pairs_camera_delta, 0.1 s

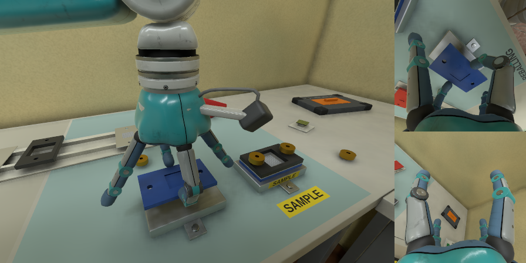R 339 -305 94, -40 -22 89, 90 -27 34, 126, tips 0 -73 123, 72 0 123, 0 72 123, -72 0 123. L -29 65 234, -1 88 47, 42 43 -80, 49, tips 0 31 112, 84 0 118, 0 -31 112, -84 0 118. Base. Head -6 29. Camera 219, 0 -88 -48

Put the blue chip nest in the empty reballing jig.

R: position x=+0 y=+0 z=+0 | L: position x=+5 y=+1 z=+2 grip=-15 thumb thumb_x=+0 thumb_y=-6 thumb_z=-3 index index_x=+1 index_y=+0 index_z=+0 middle middle_x=+0 middle_y=+8 middle_z=-3 ring ring_x=-1 ring_y=+0 ring_z=+0 | base forward=+0 left=+0 turn_left=+0.0
